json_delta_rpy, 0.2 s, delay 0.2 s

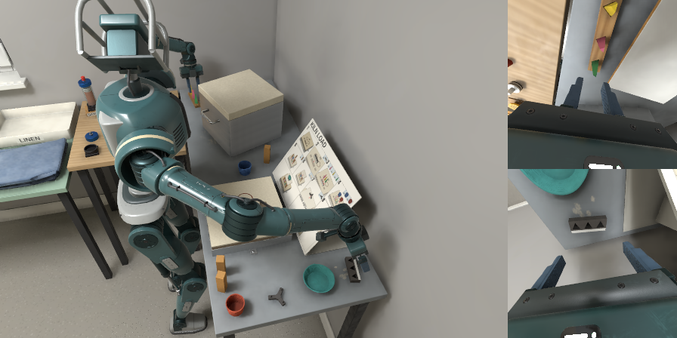R 623 -434 109, 40 -1 -92, 2 100 0, 107. L 214 667 100, 3 -21 -98, 99 17 0, 34. Base. Camera 176 -957 1038, 16 71 -69, 98 -21 0

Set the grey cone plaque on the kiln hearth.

{"right": {"position": {"x": 0.3, "y": -0.3, "z": -13.4}, "rotation": {"roll": -0.1, "pitch": -0.5, "yaw": -1.8}}}
